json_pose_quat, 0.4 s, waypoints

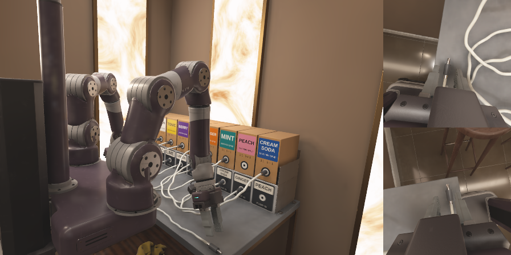R 303 -251 62, -9 -43 -90, -100 1 10, 34. L 296 467 61, 0 41 -91, 100 -1 -1, 34. Base. Camera -204 -647 488, 69 71 -16, 72 -69 5
{"right": {"position": [0.303, -0.251, 0.062], "rotation": [0.191, 0.692, -0.685, 0.123], "gripper": 0.034}, "left": {"position": [0.296, 0.467, 0.061], "rotation": [0.151, -0.694, -0.689, -0.147], "gripper": 0.034}, "base": [0.000, 0.000, 0.000]}

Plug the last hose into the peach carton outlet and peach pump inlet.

{"right": {"position": [0.294, -0.256, 0.016], "rotation": [0.186, 0.693, -0.686, 0.119]}, "left": {"position": [0.298, 0.465, 0.015]}}
